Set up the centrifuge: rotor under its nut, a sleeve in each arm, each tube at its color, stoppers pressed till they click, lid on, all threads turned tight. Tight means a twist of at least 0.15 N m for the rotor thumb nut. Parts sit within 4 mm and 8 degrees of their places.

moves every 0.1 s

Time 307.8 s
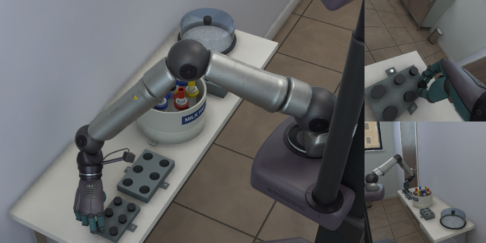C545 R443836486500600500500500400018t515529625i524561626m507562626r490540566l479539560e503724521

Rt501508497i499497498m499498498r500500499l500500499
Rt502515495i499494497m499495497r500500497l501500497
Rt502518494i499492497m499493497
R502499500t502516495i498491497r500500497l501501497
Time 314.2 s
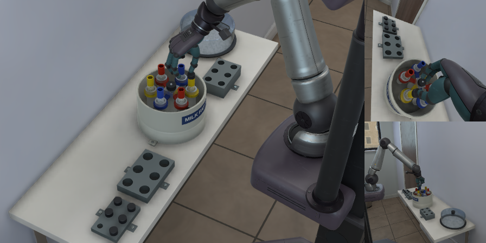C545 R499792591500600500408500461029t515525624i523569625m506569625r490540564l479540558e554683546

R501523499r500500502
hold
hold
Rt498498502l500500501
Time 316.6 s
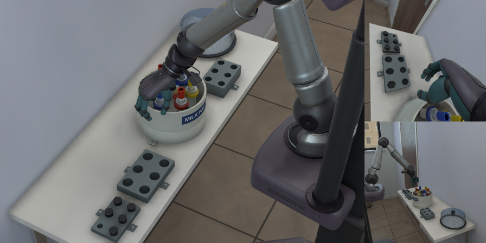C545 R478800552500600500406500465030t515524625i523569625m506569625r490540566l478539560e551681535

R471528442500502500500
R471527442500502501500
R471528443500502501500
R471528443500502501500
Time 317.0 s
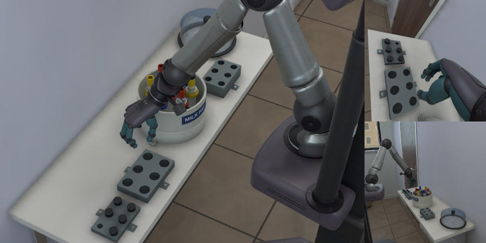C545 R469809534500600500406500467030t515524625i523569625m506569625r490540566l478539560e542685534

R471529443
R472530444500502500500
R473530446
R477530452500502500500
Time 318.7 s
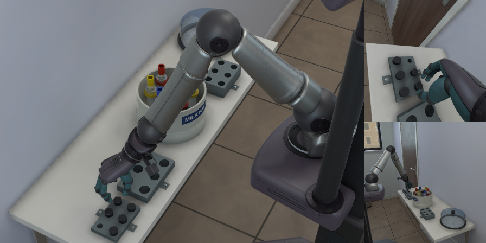C545 R453831505500600500405500470030t515524625i523569625m506569625r490540566l478539560e519700516

R501515501
R501512501t500506500i500496500m500495500
R501508500
R501506500t500506500i500495500m500495500
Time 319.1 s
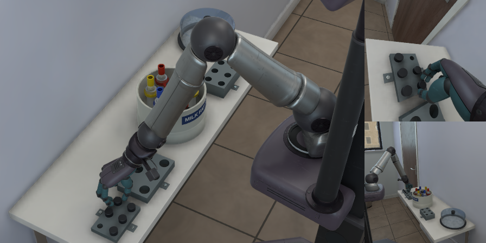C545 R453835505500600500405500470022t515529625i523566625m506565625r490540566l478539560e516704514

Rt500505500i500495500m500495500
Rt500500499i500495500m500500501
Ri500497500m500501500
Rt501509498i500498499m500497499l500500499
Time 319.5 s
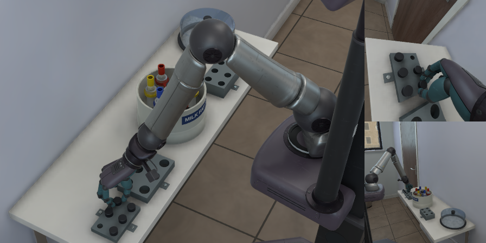C545 R453836505500600500405500470019t515529624i524562626m506564626r490540566l478539560e516704513

Rt501516496i499496498m500494497r500500498l500500497
Rt502520494i499493497m499491496r500500497l501500497
R501499500m499492497r500500497
R501492500t502517495r500500497l501501498
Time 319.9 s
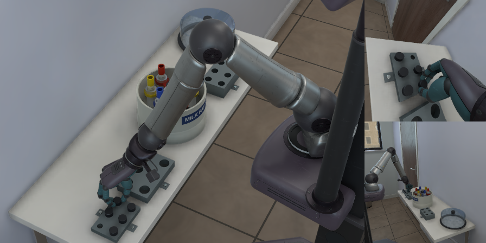C545 R453836505500600500405500470016t515532624i524562625m506562625r490540563l479539557e516704513

R501482501r500500497l501500498
R503465505500501501500t501512497i499495499m500494498r500500497l500500498
R506452511t501513497r500500497l500500498e532468532
R510449519500501500500t501512497l500500498e538467545
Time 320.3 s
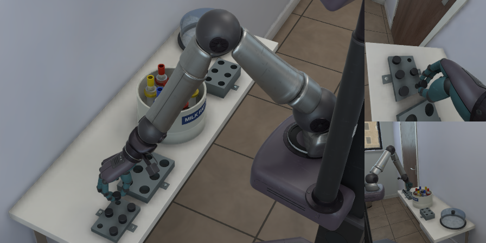C545 R454828506500600500404500470016t515532624i524562625m506563625r490540560l479540554e521699518

R513453526r500501498l500501498e539472555
R515459532500501500500r500501498l500501498e539478557
R516464537e537480540
R518468541r500501499l500501499
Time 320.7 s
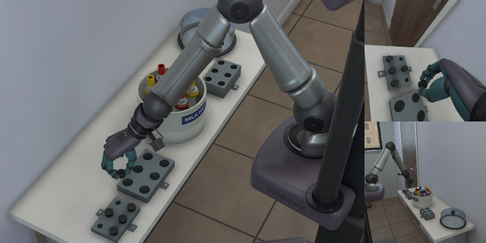C545 R458814515500600500404500472016t515532624i524562625m506563625r490540557l479541552e533690534

R521471546500501500500l500501499
R526473552r499502499
R528473558500502499500
R529474561
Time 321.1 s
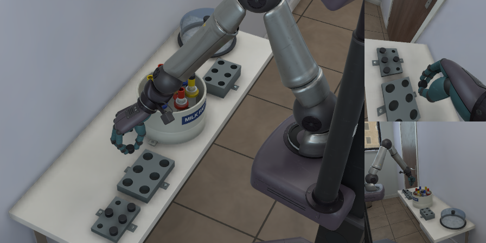C545 R464805531500600500404499473016t515532624i524562625m506563625r490542556l478542551e543684533

R529475563
R529475562500501500500
R529475563500501500500
R529474563500502500500e520494508
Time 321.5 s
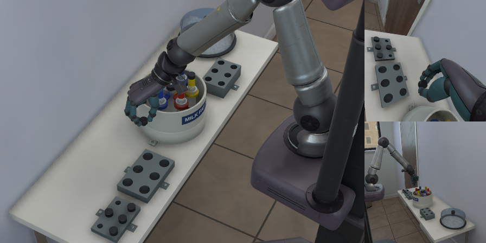C545 R473798550500600500403500474016t515532624i524562625m506563625r490542556l478542551e551681534

R529475563
R529474563
R529475563500501500500
R529475563500502500500
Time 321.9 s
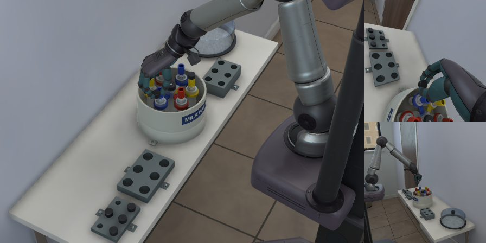C545 R481790570500600500403500475016t515532624i524562625m506563625r490542556l478542551e556679536

R529476563
R529478563
R529485563500501499500
R529494564
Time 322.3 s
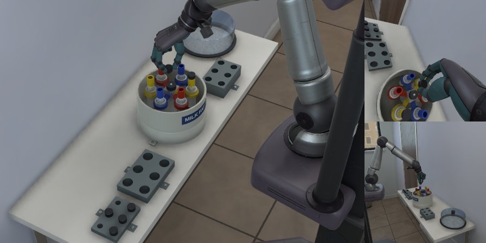C545 R490783589500600500403499477016t515532624i524562625m506563625r490542556l478542551e557680541

R526507556500502500500
R521520543
R514525527
R508524514e495511520
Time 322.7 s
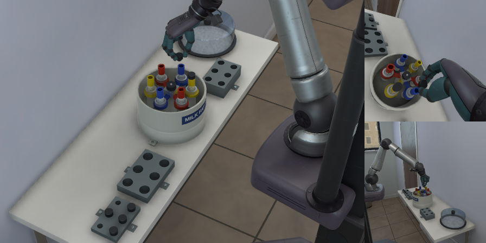C545 R497787605500600499402500478016t515532624i524562625m506563625r490542556l478542551e554684550

R503517506
Rt501511497i498493498r500501500
hold
hold
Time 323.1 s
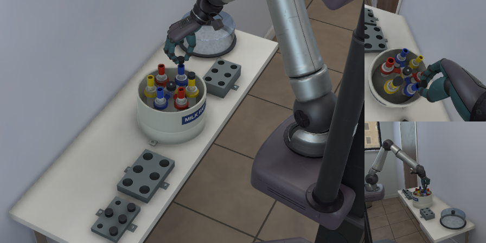C545 R497791606500600499402499479016t515531625i523562625m506563625r490543556l478542551e553686553

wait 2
R501501499
R501504499
R501507499
R501509500
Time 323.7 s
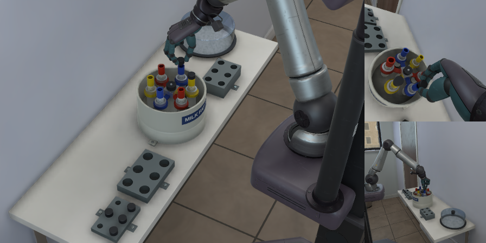C545 R497792606500600499402500479016t515531625i523562625m506563625r490543556l478542551e553686554

R501510500
R501510500
R501507499
R501504499
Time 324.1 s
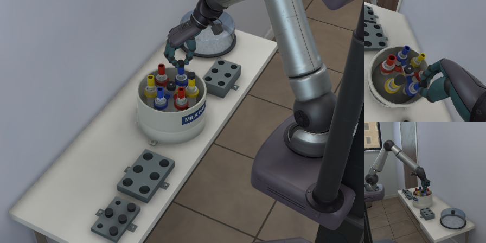C545 R497795607499600500402499479016t515531625i523562625m506563625r490543556l478542551e552687555

Rt501512496m500493497
Rt501514496
Rt501516495i499492497m500492496
Rt501517495
Rt501513496i499494498m500494497
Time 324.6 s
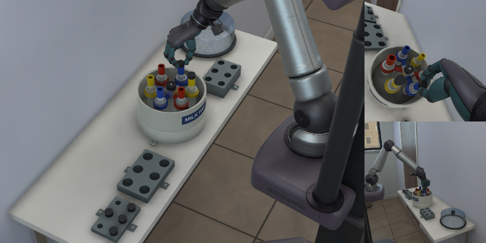C545 R497795606499600500402499479016t515531624i523561625m506562625r490543556l478542551e552688555

R501501499t500504499i500498500m500498500
R501500499t500499500i500501500m500501500
R501498499t500497500i500503500m500503500
R502496499t500495500i499505500m500505500
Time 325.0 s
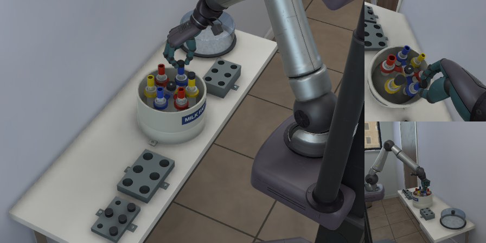C545 R497795606500600499402500479021t514529624i523564625m506565625r490543556l478542551e552688555

R501488499t501495500i500506500m500505500r500498503l501498502
R499482499t501497500i500504500r500499503l500499503
R491481498m500501500r500498507l501498506
R484486497r500499505
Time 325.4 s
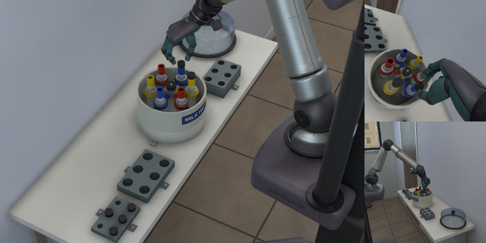C545 R496791606500600499402499479029t515525624i523569625m506569625r490541562l479540556e553686553

R482497497r500500504l500500502
R485508497r500500502l500500502
R492520498r500500502
R497526499l501499502
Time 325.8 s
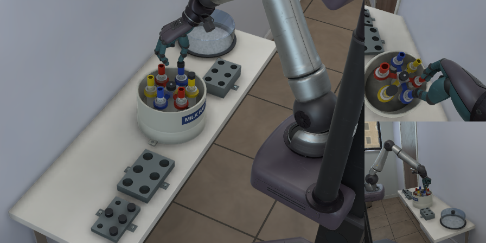C545 R491792606500600500402500479029t515525624i523569625m506569625r490541565l479539558e550687553

R501524499r500499501
Rl500500501
Rt499500501r500500501
R498501501500500500500t499497502i500502500m500502500
